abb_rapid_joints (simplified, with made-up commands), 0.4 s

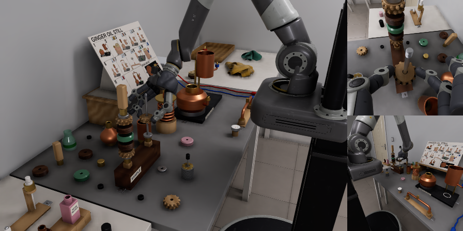R joints -1 29 -3 128 65 55 -74, 520 176 971, 18 70 -69, 97 -23 2, 44, tips 0 -35 176, 30 95 176, 0 32 178, -30 100 175. Torso joints 803. Base. Camera 17 1076 1477, 36 -82 -44, -91 -41 0
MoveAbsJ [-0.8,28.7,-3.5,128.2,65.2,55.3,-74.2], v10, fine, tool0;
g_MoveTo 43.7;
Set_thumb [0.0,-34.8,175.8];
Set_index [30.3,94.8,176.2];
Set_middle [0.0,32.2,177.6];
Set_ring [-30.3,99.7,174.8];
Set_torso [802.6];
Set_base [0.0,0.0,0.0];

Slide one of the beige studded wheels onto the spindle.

MoveAbsJ [0.5,35.8,-2.0,127.3,71.9,53.5,-82.3], v150, fine, tool0;
g_MoveTo 28.8;
Set_thumb [0.0,-23.2,173.0];
Set_index [30.3,94.7,175.7];
Set_middle [0.0,13.7,172.7];
Set_ring [-30.3,99.6,174.9];
